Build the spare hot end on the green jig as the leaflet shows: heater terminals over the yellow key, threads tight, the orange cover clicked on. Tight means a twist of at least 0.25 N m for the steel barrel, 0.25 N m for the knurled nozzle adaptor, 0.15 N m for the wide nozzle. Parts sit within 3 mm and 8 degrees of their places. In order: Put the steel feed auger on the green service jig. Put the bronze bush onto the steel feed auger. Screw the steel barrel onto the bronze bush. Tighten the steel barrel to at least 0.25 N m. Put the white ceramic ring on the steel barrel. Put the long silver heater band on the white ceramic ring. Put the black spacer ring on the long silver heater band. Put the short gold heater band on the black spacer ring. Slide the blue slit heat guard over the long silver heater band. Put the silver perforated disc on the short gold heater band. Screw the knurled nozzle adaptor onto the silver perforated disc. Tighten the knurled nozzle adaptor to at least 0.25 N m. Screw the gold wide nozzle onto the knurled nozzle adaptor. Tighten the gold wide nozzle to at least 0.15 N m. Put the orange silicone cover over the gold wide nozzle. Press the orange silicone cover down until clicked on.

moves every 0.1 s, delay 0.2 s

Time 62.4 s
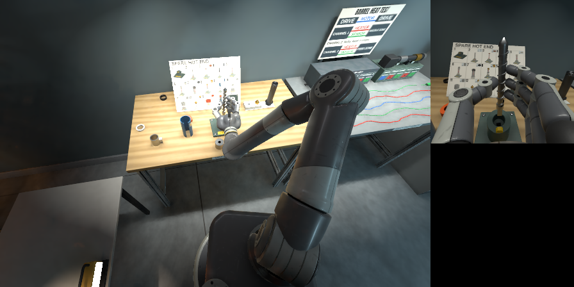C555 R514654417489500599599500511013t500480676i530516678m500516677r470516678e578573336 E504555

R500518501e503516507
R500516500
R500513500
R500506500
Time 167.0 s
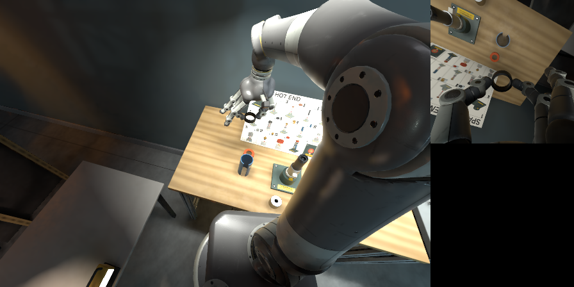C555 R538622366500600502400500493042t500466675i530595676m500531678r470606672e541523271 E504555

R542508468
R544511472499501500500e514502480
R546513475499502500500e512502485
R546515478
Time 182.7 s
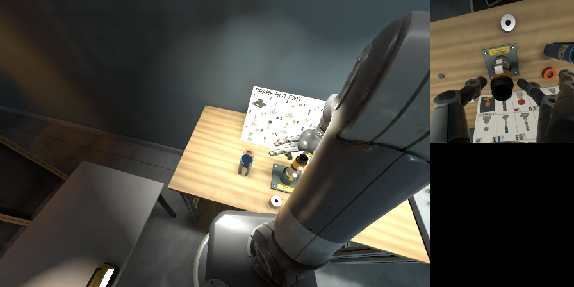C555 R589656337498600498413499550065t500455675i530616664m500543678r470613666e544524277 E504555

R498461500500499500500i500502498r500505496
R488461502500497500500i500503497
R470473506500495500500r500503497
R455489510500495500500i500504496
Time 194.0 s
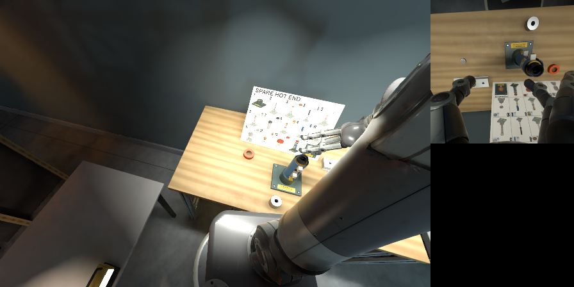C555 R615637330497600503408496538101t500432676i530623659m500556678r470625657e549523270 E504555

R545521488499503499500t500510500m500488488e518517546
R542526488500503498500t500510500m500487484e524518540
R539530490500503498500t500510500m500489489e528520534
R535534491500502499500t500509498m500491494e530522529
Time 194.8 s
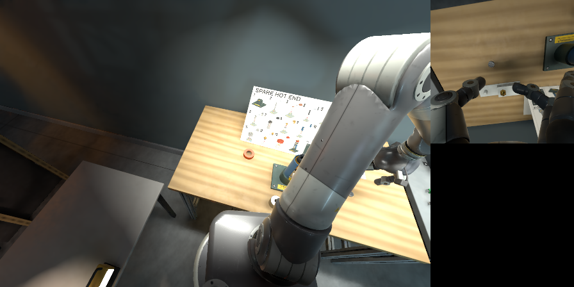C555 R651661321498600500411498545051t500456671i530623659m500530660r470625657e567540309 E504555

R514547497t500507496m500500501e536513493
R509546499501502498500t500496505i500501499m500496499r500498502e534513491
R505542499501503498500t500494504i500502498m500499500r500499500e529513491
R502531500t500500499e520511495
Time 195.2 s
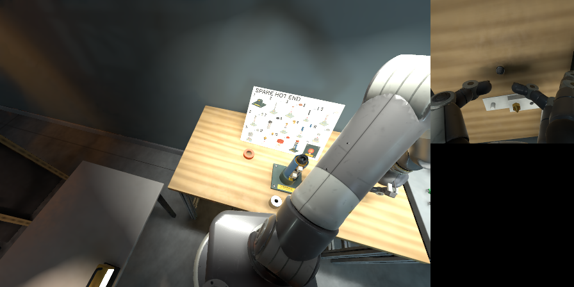C555 R659682319499600500413499549038t500468658i530623659m500528660r470625657e584547309 E504555

R500519502m500502500r500501499e511507500
R499509501t500504497e504503501
Re501501500
Rt500503499m500498500r500503497
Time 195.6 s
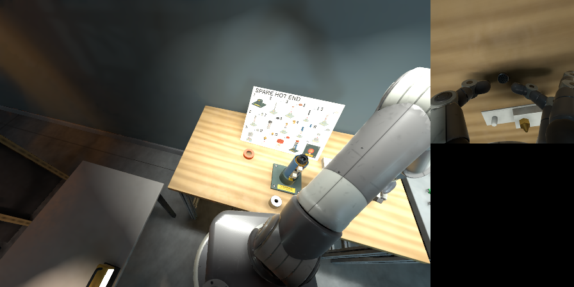C555 R661695319500600500414500551039t500466659i530622659m500528660r470621660e594553308 E504555

R500499501500500500500t500504498i500500499m500494498r500499500
Rt500502500i500502498m500499500r500502498
Ri500505496m500502501r500505496
Ri500503497r500505496
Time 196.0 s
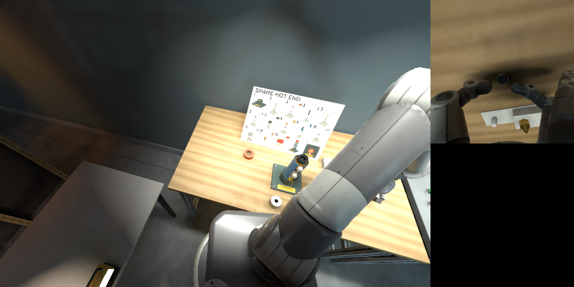C555 R661695319500600500414500551033t500469657i530620661m500525659r470620662e594553308 E504555

Ri500503497r500504496
R499501500r500501499
R499506499500501500500r500502498
R499512499i500501499
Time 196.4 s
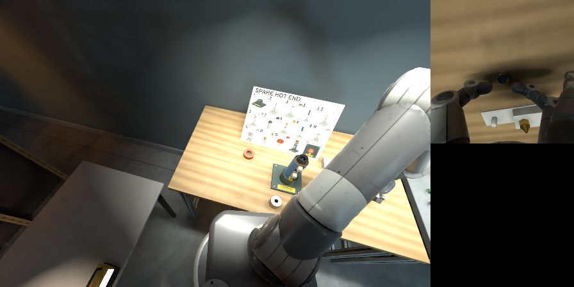C555 R661695319500600500414500551035t500469658i530623658m500528660r470623659e594553308 E504555

R499513499
R500510500
R500505500
hold
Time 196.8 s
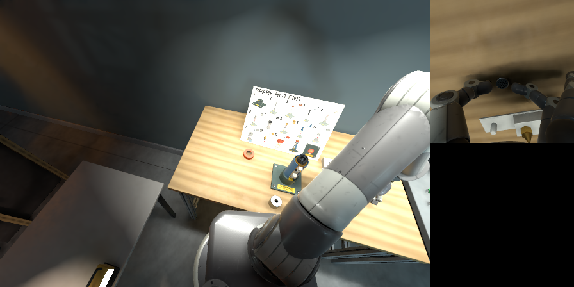C555 R660699318500600500414500552035t500469658i530624657m500528660r470623659e596555308 E504555

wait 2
Rt500505500m500495500r500502498
hold
Rt500505500m500495500
Rt500503500m500495500
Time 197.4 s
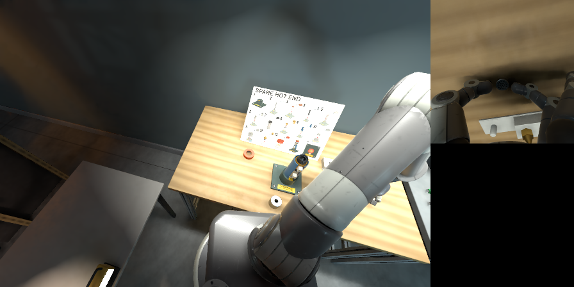C555 R660700318500600500414500552034t500470658i530625657m500527660r470623659e597556309 E504555

Rt500503500m500495500
Rt500503500m500495500
Rt500504500m500495500
Rt500504500m500495500
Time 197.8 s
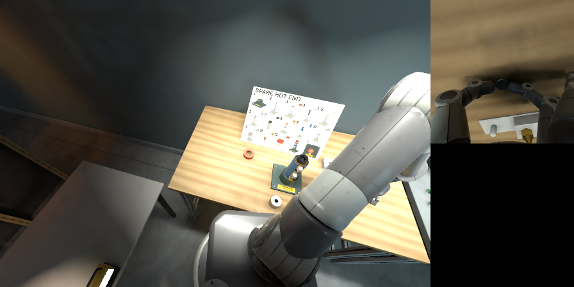C555 R660700318500600500414500552023t500475658i530625657m500521660r470622660e597556309 E504555

Rt500501499i500499501m500497499r500502498
Rt500502497i500495504m500494496r500499500
Rt500504497i500493506m500492495r500495504
Ri500492506r500493505
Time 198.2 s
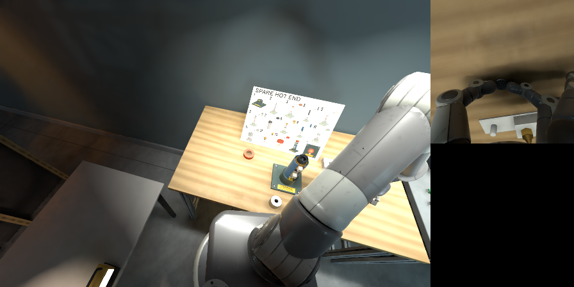C555 R660700318500600500414500552019t500476659i530624657m500518661r470622660e597556309 E504555

Rt500506497i500492506m500491496r500494504
Ri500492506r500496502
Ri500492505r500498501
Ri500492505r500499501
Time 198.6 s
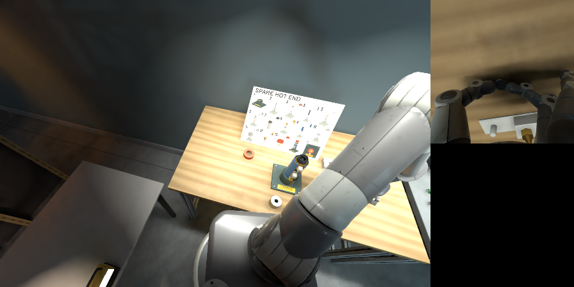C555 R660700318500600500414500552019t500476658i530616664m500518660r470611668e597556309 E504555

Ri500492505
R500499500i500492505
R500495500i500492505r500499501
R500491500i500492505
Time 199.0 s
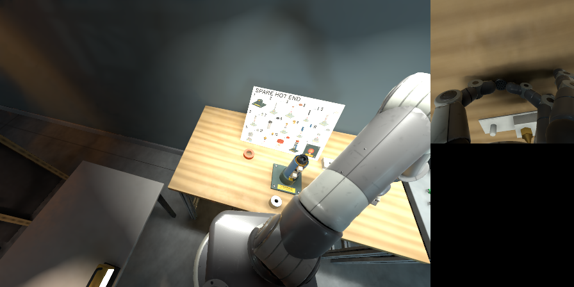C555 R660700318499600501414499552019t500476658i530608669m500518660r470609670e597556308 E504555

R500488501i500493504
R497482507
R491474515
R486468522
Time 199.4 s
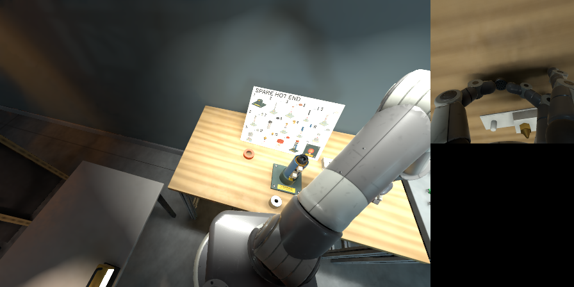C555 R660696319500600500414500551019t500476658i530599675m500518660r470608670e595554308 E504555

R481466527499500500500
R477466529
R474467528
R470468526
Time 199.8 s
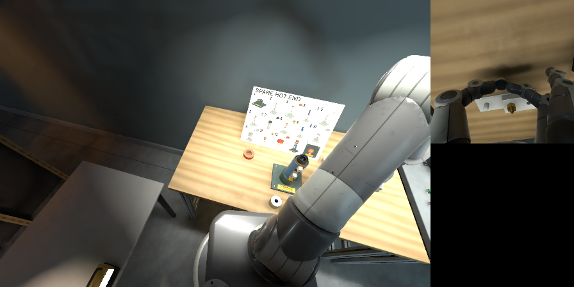C555 R654683328501600500414500551019t500476658i530597676m500518660r470608670e584547308 E504555

R468469523e469485495
R467469521
R464469518
R462470514499499501500
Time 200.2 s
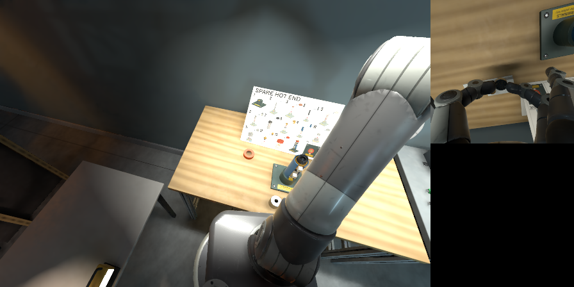C555 R643670338501600500414501552019t500476658i530597676m500518660r470608670e570539305 E504555

R460471510
R458473506
R457474502
R456477496
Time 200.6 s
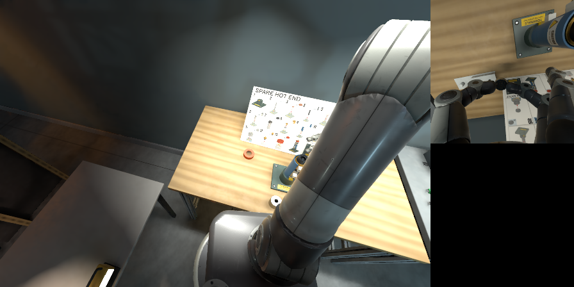C555 R624655345501600500414501551019t500476658i530597676m500518660r470608670e558531296 E504555

R455480491
R456485487
R458491484
R467499485
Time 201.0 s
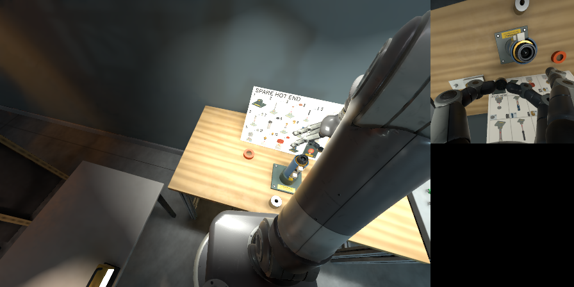C555 R607646345501600500414501551019t500476658i530597676m500518660r470608670e550525279 E504555

R479506489
R490508494
R497506498
R499503499
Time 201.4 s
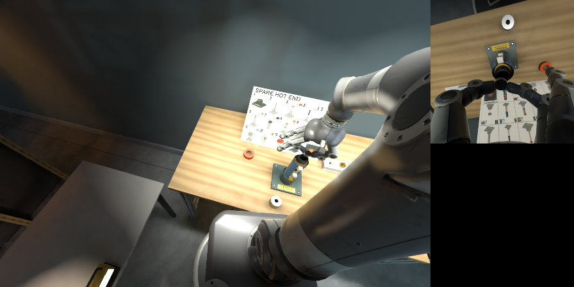C555 R590643338501600500414501551019t500476658i530597676m500518660r470608670e548522265 E504555

R500501500
hold
hold
R500503499
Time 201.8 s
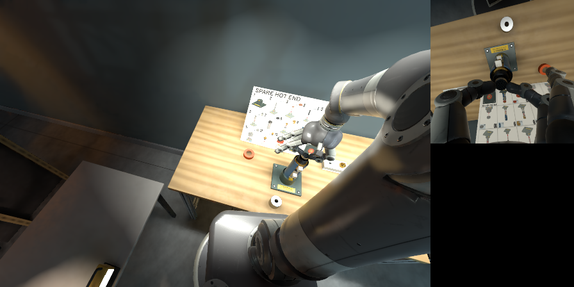C555 R589645337500600499414500551019t500476658i530597676m500518660r470608670e548522265 E504555

R500506499
R500507500
R500506500
hold
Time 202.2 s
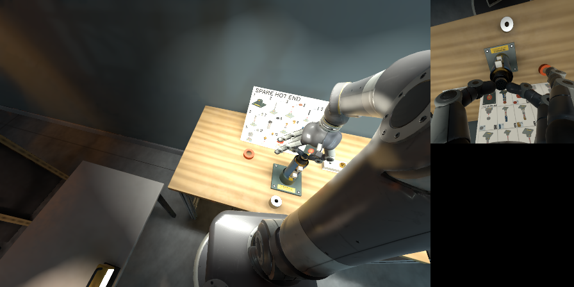C555 R589647337500600499414500551019t500476658i530597676m500518660r470608670e548523266 E504555

R500501500
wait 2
Rt500503499m500496498
R500502500t500500499m500499500
R500501500t500498500m500502500
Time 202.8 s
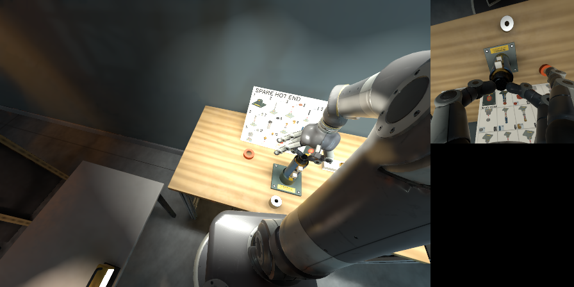C555 R589648337500600499414500551019t500476658i530597676m500518660r470608670e548523267 E504555

Rt500497500m500503500
R500498500t500496500m500505500
R500495500t500492500i500509495m500510500r500505496
R500491500t500495500i500516490r500509493
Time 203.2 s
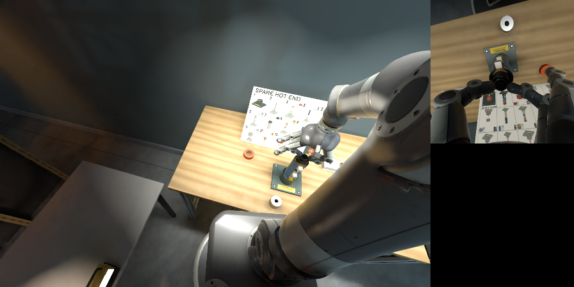C555 R589648337500600499414500551023t500474658i530597676m500520660r470608670e548523267 E504555

R500487500i500516490r500510493
R500486500i500516489r500511491
R500487500i500513491r500508493
R500492501t500501500i500509493r500506495
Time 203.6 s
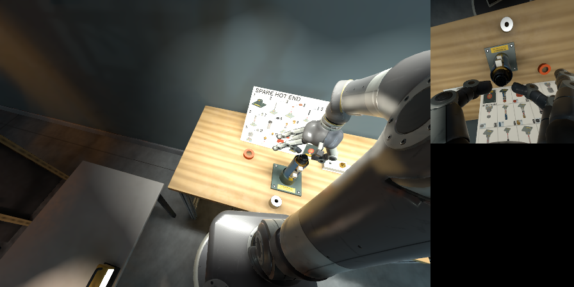C555 R589644337500600499414500551036t500469658i530610668m500528660r470615665e548522264 E504555

Rt500501500i500504496
R500500500i500502498
Ri500503497
hold
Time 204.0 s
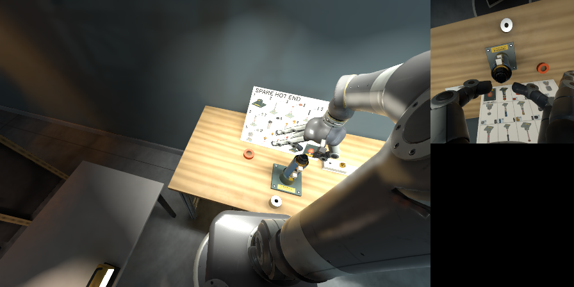C555 R589641337500600499414500551037t500469658i530621660m500529660r470625657e548522262 E504555

Rt500493508i500505496m500507507
Rt500477518m500526517
Rt500455519i500503498m500547518
Rt500451511m500550509
hold
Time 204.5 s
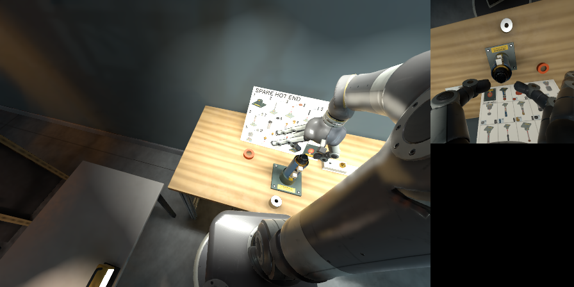C555 R589641337500600499414500551046t500465663i530623658m500534665r470624657e548522262 E504555

Rt500479497m500515498
hold
hold
Rt500498499 B499500500
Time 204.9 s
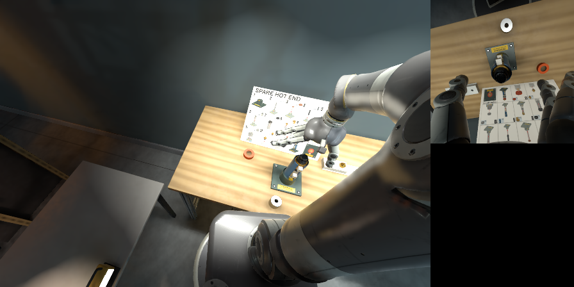C555 R589641337500600499414500551153t500412678i530624658m500589679r470624657e548522262 E504555

B491500496
B476500490
B462501485
B453501482
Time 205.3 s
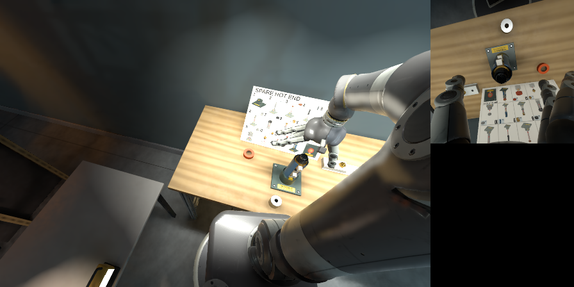C555 R589641337500600499414501551153t500408676i530624658m500591678r470624657e548522261 E504555

B451501482
B455501483
B466500487
B481500493
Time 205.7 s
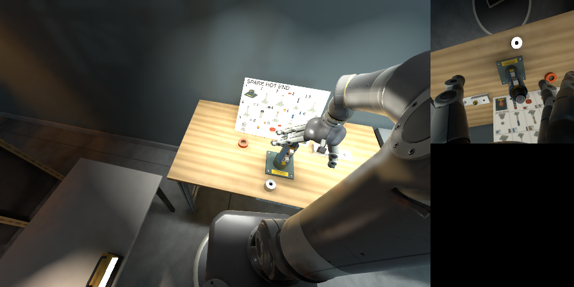C555 R589641337500600499414500551153t500408676i530624658m500591678r470624657e548522260 E504555

Rr500500499
hold
Rr500502498
hold
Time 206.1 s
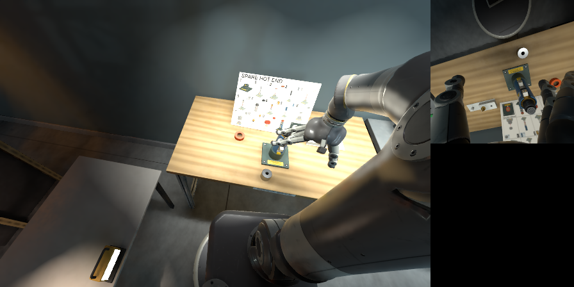C555 R589641337500600500414500551153t500408676i530624658m500591678r470624658e548522262 E504555

hold
hold
R494507501500499500500t500504500m500496500r500502498
R488516501500498500500t500512500m500488500
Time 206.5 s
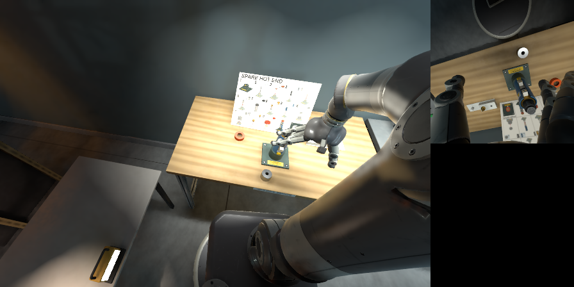C555 R589641337500600499414500551153t500408676i530624658m500591678r470622659e548522263 E504555

R481526502500496500500
R476533503501495500500t500510499m500490499
R474538502501494500500t500508499m500490499
R473539503501494500500t500507500m500489500
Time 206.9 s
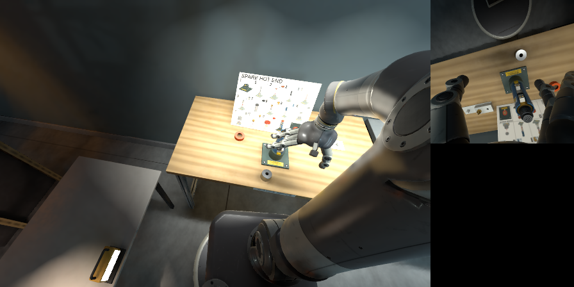C555 R584647338500600499412500548139t500417677i530624658m500580679r470622659e548522266 E504555

R474541503500494500500t500506500m500488500
R475541502501494500500t500507500m500488500
R478540502501494501500t500507500m500488500
R483537501501495501500t500508500m500488500
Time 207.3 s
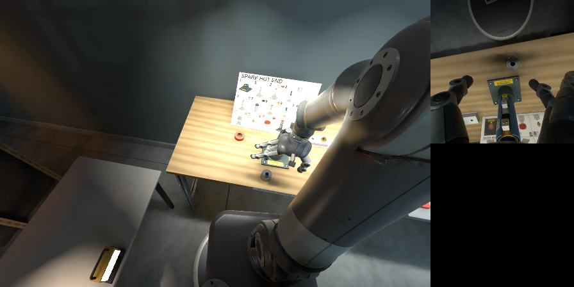C555 R574663339500600499409501541120t500425676i530624658m500569678r470622660e546524278 E504555

R489529501501496500500t500508500m500488500
R495519500t500509500m500488500
R498509499t500509500m500488500
R500502500501499501500t500510500m500495500
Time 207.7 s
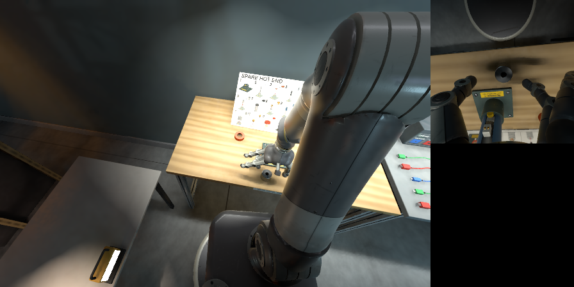C555 R565681339500600499405501533094t500434676i530624658m500552678r470622660e544528292 E504555

Rt500510500m500496500
Rt500510500
Rt500511500m500498500
Rt500500499m500498500
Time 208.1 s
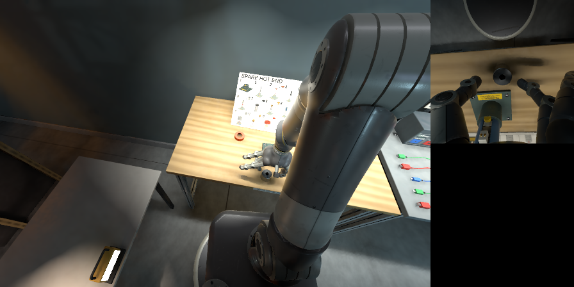C555 R564684340500600500405500531074t500445676i530624658m500542678r470622660e544529294 E504555

Rt500502499i500499500m500493499r500501499
Rt500504500i500501499m500499500r500503497
Rt500505500m500501500r500503497
Rt500505500
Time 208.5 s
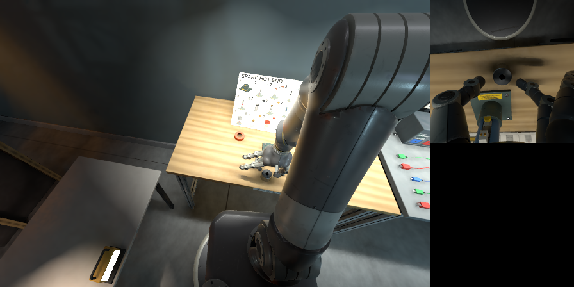C555 R564684340500600500405500531065t500451676i530623659m500539678r470622660e544529294 E504555

Rt500501500m500498500r500503497
Rt500503500i500503497m500501500r500505496
Rt500502500
Ri500503497r500503497
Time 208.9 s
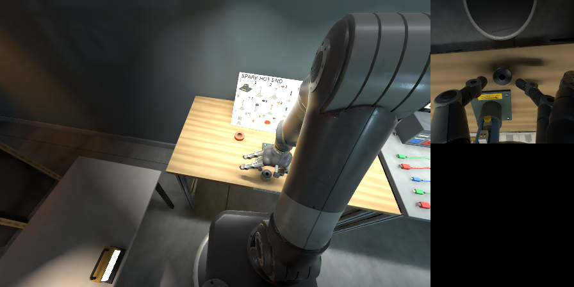C555 R564684340500600500405500531059t500456676i530622659m500538678r470621660e544529294 E504555

R500501500
R500506500
R500512500
R500517500
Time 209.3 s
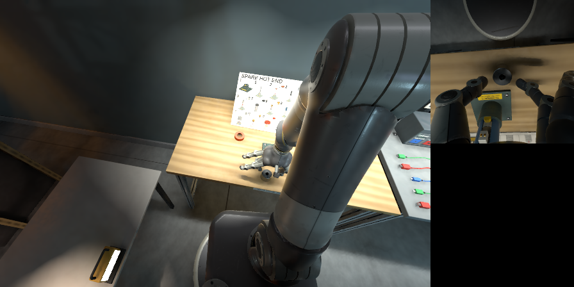C555 R564684340500600500405500531059t500457676i530622659m500540678r470624657e545529294 E504555

R499518500500501500500
R500515499
R500509500
R500504500
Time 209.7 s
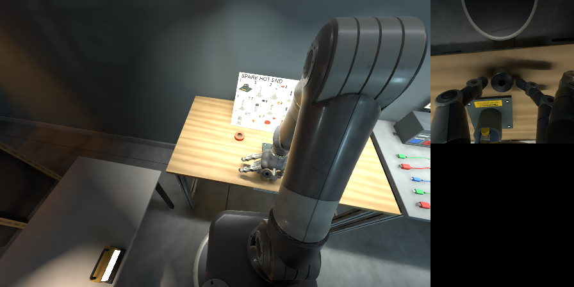C555 R564692340500600500405500532059t500457676i530622659m500540678r470624657e546532301 E504555

hold
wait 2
Rt500505500i500503497m500495500
R500501500
Rt500505500m500495500
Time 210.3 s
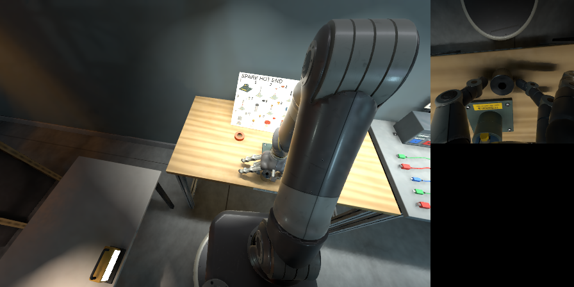C555 R564693340500600500405500532059t500457676i530622659m500540678r470624657e547534304 E504555

R500501500500499500500t500505500i500503497m500495500
R500501500t500505500m500495500
Rt500505500m500495500
R501501500t500503499m500495499
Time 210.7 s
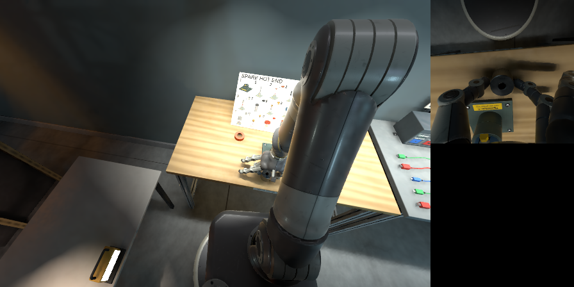C555 R564694340500600500405500532049t500462676i530621660m500534678r470624657e547534304 E504555

R500502500t500510498i500501499m500485496r500495505
Rt500516495i500497503m500474491r500493506
Rt500518494i500493505m500472490r500493506
Rt500519494i500492506m500472490r500492506
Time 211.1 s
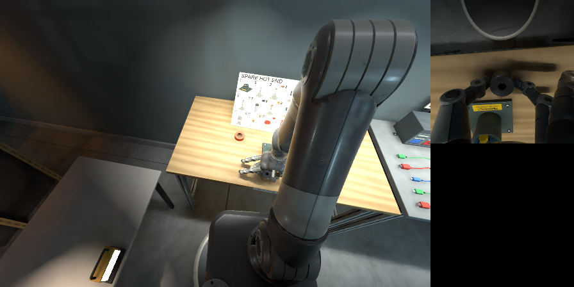C555 R564694340500600500405500531044t500465676i530620661m500532678r470622659e547534305 E504555

Ri500492506m500472491r500492506
R500500500t500518495i500492505r500492506
R500496500i500494504r500492505
R500492500r500492505
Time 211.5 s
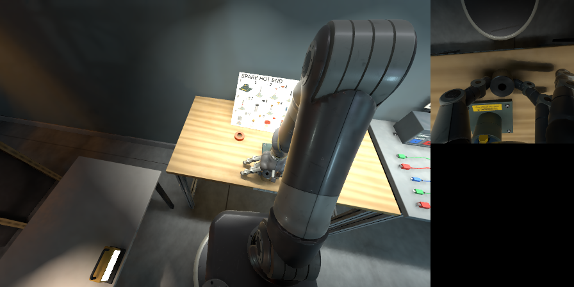C555 R564694340500600500405500531042t500466675i530612667m500531677r470614666e547534305 E504555

R500488500500498500500i500496502
R500484500500496500500i500497502r500494503
R501473501500492499500
R502463502500487499500i500497501r500496502
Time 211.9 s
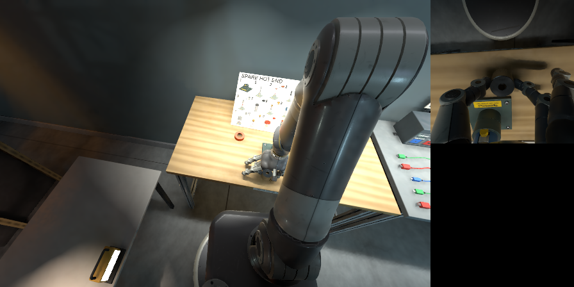C555 R564690340500600500404500529042t500466675i530604672m500532678r470604672e546533302 E504555

R503455505500483500500i500499500r500496502
R505452508500481500500i500499500r500496502
R507451512500480500500i500496502
R508452514499480500500
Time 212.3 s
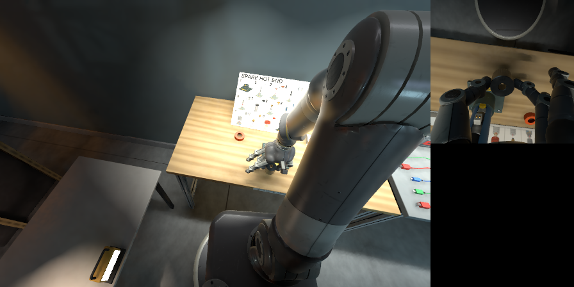C555 R565676341500600500401500512042t500466675i530601674m500532678r470599675e545526287 E504555

R510452518499480500500r500498501
R512454520499481500500
R513456523500481499500
R514458526500480499500
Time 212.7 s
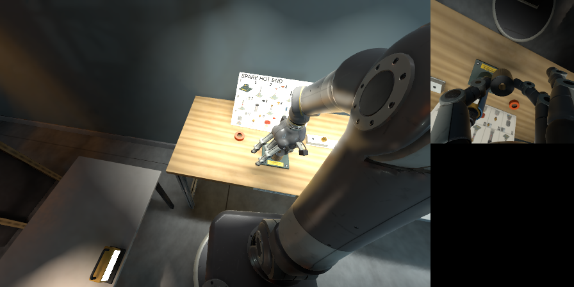C555 R569652348500600500403500477042t500466675i530598675m500532678r470596676e546523273 E504555

R517462530499480500500
R518468531500482500500
R514482524500487500500
R508495514500492500500
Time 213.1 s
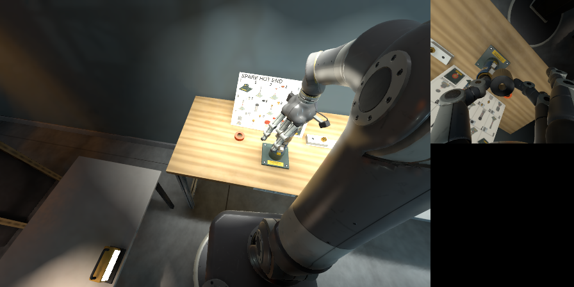C555 R576635360500600500414500449042t500466675i530598675m500532678r470595676e546523274 E504555

R506501511500494500500
R506502511501495499500
R507502511501495499500
R506502509500494500500e510503508
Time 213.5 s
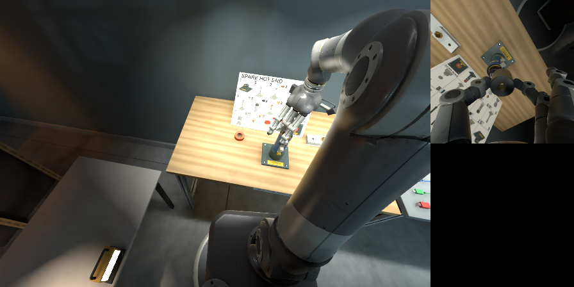C555 R580633367500600499422500437042t500466675i530598675m500531678r470595676e547525281 E504555

R504505506500494500500e516502504
R503510503501494500500e517502501
R501509501501496500500e511501501
R500505500e505501501
